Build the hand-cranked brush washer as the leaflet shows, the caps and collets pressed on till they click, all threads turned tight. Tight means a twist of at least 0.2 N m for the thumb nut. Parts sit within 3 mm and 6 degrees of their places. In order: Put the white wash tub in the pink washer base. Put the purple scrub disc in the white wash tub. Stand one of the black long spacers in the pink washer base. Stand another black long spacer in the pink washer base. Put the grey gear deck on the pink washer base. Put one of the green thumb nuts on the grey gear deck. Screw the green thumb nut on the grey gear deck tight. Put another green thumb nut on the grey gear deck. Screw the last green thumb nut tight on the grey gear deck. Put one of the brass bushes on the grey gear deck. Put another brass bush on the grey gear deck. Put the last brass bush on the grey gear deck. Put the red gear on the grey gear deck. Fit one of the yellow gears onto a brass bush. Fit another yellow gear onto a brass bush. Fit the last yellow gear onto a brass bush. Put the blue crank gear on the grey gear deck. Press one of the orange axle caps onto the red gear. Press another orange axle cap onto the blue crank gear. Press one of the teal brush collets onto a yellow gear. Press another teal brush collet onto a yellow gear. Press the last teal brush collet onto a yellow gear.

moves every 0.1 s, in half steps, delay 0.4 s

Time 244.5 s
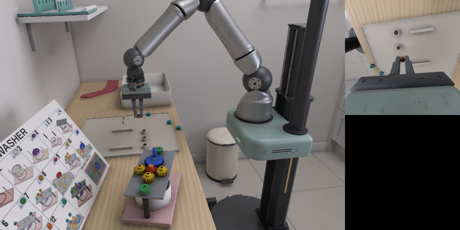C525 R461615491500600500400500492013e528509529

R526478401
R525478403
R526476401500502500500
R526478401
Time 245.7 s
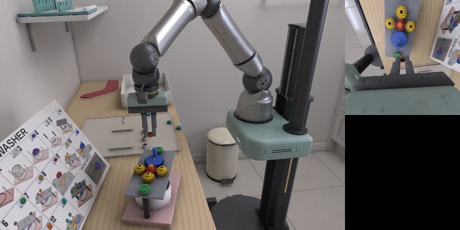C525 R478600425500600500400500495013e525510498

R501516501
hold
R499500501
hold
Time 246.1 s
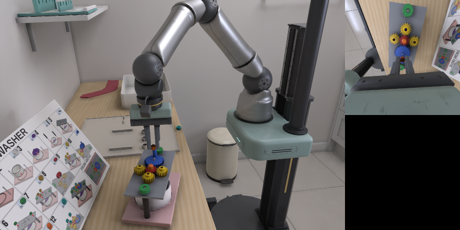C525 R480605417500600500400500495013e522514491

R500502500
R500510500
R500518500
R500522500
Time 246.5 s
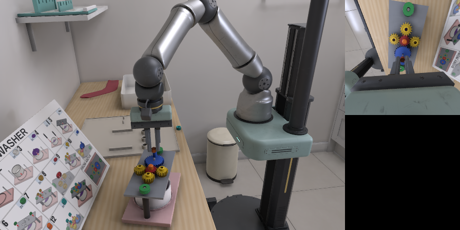C525 R480607417500600500400500495013e521515490

R500524500
R499518499e489510500
R500512500
R499510501
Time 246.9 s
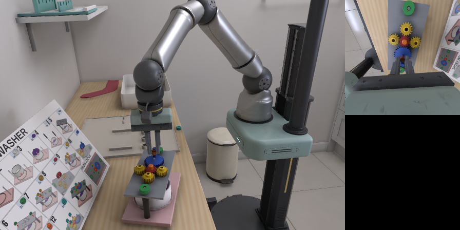C525 R480609417500600500400500495013e520515490

R500510500
R500512500
R500514500
R500520500
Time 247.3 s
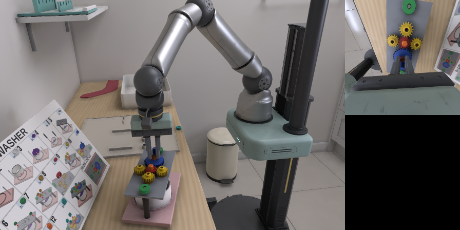C525 R480613417500600500400500495013e519517490

R500524500
R500528500
R499530501
R500530503
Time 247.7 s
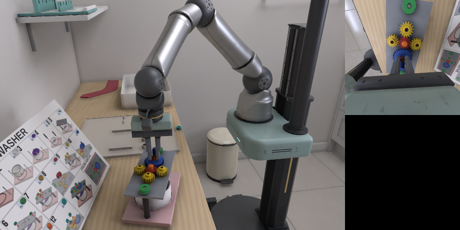C525 R480614417500600500400500495013e518517490

hold
hold
R500510503
R500498503
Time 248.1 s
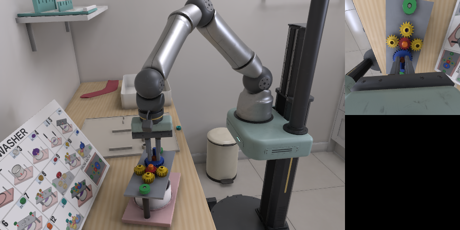C525 R480615417500600499400500495014e518518489

R500496503
hold
hold
R501498501
R500500500500500500510
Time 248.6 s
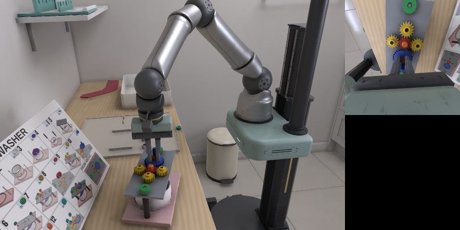C525 R480615417500600500400500495013e518518489

R500500500500500500509
hold
hold
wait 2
R501476501
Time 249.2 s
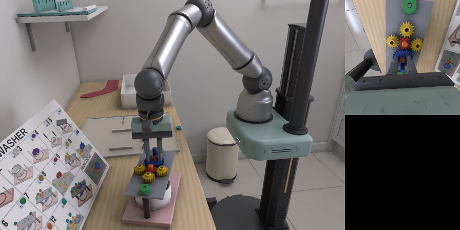C525 R480615417500600499400500495022e518518489

R502450504500504500516
R503438520500516500500
R507446539500528500500
R514474567500534500500
R518504589501534499500
R517520596501534499500
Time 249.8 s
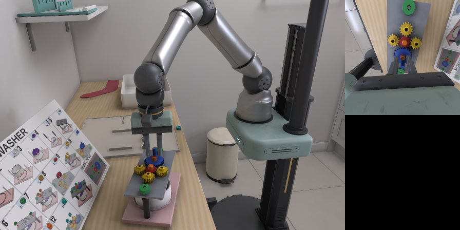C525 R480609417500600500400500496027e520515491

R517526596500534500500
R517528596500534500500
R517528596500534500500
R517528596501534499500
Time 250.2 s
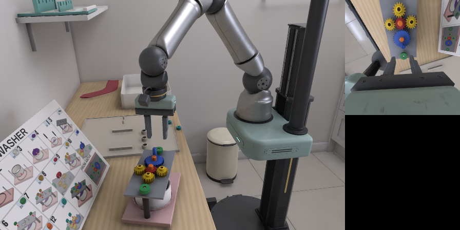C525 R483603431500600500402500520038e530506499

R519528597501534499500
R517528596500534500500
R517528596500534500500
R519528594501534499500
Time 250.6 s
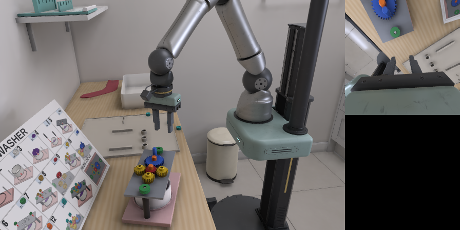C525 R487609452500600499411500545038e540500506

R519528594501534499500
R517528596501534501500
R517528596501534501500e512498525
R517528593501532499500
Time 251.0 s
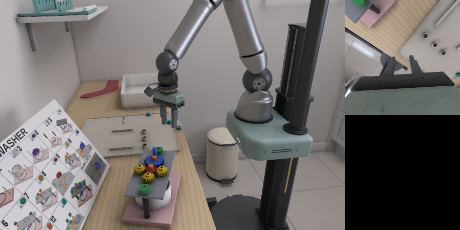C525 R491616474500600499426501567038e548496511

R517530593501532499500
R517532590500534500500
R515534583500532500500
R510542559500524500500
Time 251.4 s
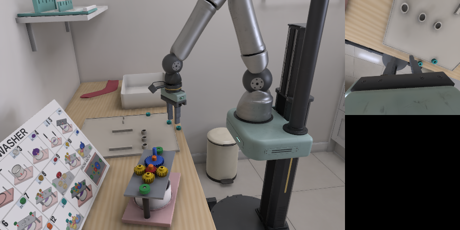C525 R496622495500600500447500585038e552495516

R505546532501514501500
R503540514
R503528503
R500514500
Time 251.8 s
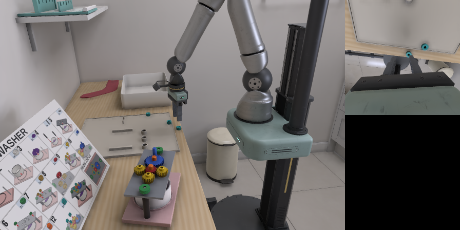C525 R500629515500600499470501595038e550496522

R499504499
hold
R500500500
R500502500
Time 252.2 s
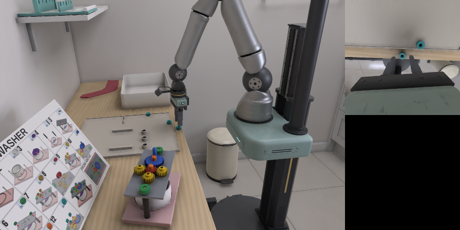C525 R501638520500600500475500597038e543499525

R500512500
R500522500
R500524500
R500520500
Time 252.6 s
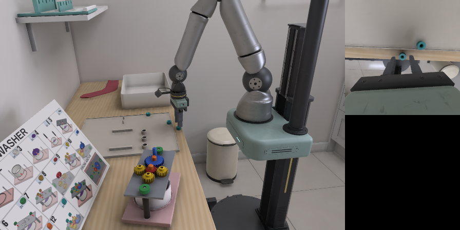C525 R500639520500600500476500597038e542500525

R500512500501500499500
R500504500
hold
R500500500500500500462
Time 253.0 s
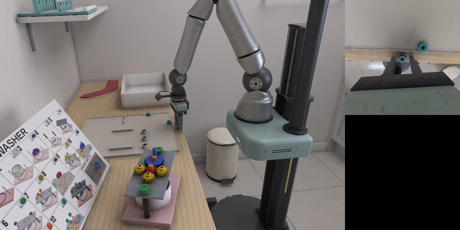C525 R500643520500600500475500597038e538502525

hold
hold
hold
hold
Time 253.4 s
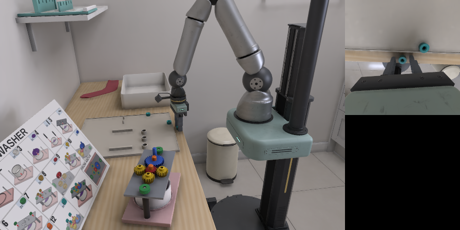C525 R500644520500600500476500597038e537502525

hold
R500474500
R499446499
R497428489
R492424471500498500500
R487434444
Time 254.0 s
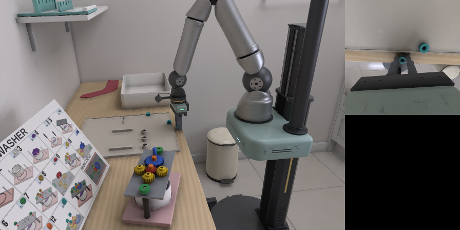C525 R500643520501600500475500597021e536502525

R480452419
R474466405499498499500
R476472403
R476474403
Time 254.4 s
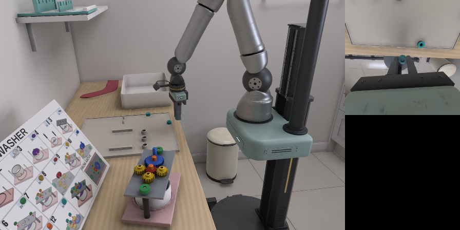C525 R499627515500600501475499597022e550496521

R474474402500498500500
R474474402
R474474402499498501500
R476474403e467514483
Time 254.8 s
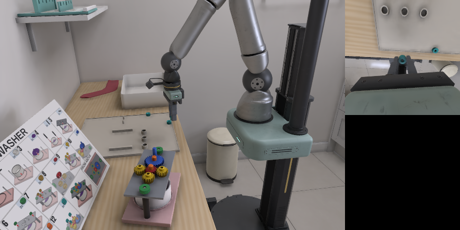C525 R494620494500600501474500597021e552495515

R476476403e463516481
R473476403499498499500e462518473
R474474402
R474474402499498501500
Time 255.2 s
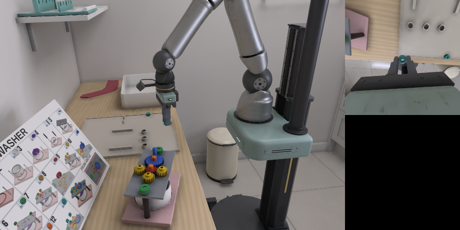C525 R488613472500600501473499596021e547497509

R476474403
R476474403500498500500
R474474402500498500500
R474476402
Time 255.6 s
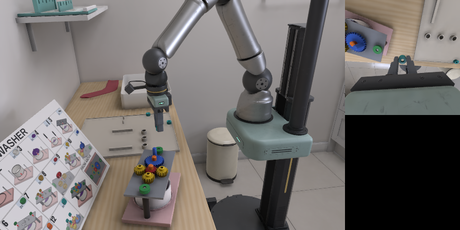C525 R482608450501600500472500596021e539501503

R476478403499498501500
R474490405
R477506413
R485532445
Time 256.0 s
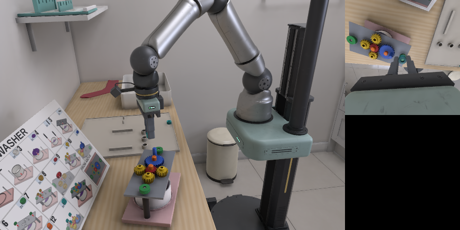C525 R476602428500600501470500596021e530507493

R495550479499498501500
R498546496
R500532500e486512500
R500518500
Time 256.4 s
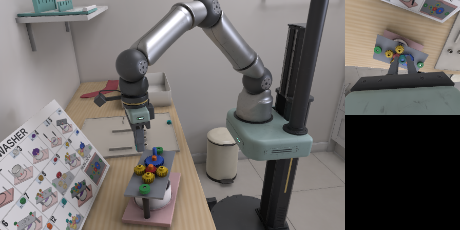C525 R471601409500600500470500595021e523517480

hold
hold
hold
R501502501
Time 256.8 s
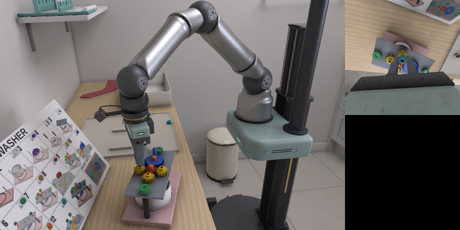C525 R470610407500600500469500595021e519521478

R501506501
R500508500
R500508500
R500508500
R499508501
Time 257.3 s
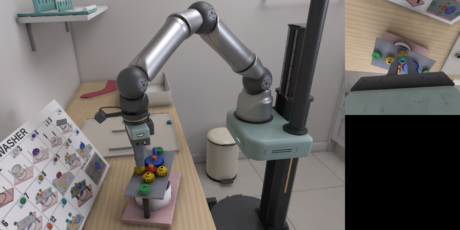C525 R470611407500600500469500595021e519522478

R500510500
R500510500
R500510500
R500512500
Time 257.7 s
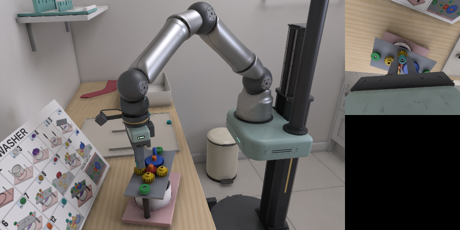C525 R471613407500600500469500595021e519522477

R500516500
R500520500
R500524500
R500526500
